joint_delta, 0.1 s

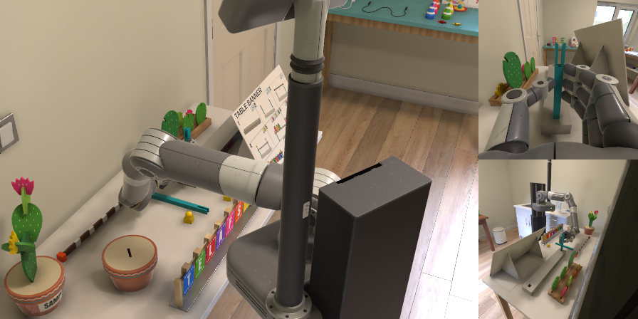R joints -34 83 -29 73 -97 77 -141, 780 -82 944, 47 -88 0, -88 -47 0, 11, tips 0 -18 175, 30 17 178, 0 17 178, -30 17 178. Torso joints 840. Base. Camera -663 688 2001, 68 -47 -56, -56 -83 1

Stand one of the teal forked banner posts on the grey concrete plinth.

R500501501499500499500502t500498500i500501500m500501500r500501500
